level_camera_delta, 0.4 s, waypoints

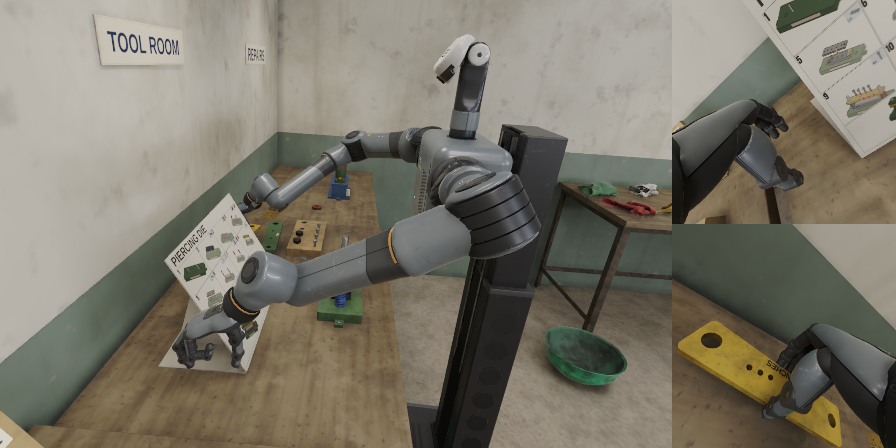R -324 582 1258, -4 100 1, -97 -4 23, 49, tips 16 -4 123, 25 61 125, 6 61 125, -13 42 57. L -195 520 577, 0 100 0, 100 0 -6, 65, tips 17 -6 123, 27 -87 125, 6 -87 125, -13 -40 66. Base. Camera 633, 2 38 92, 100 -6 0

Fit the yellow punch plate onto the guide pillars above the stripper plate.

R601493587500472499485t504554493i498477489m500478488r500500500 L501500500500500500500t500500500i500500500m500499499r500500500 B500500500
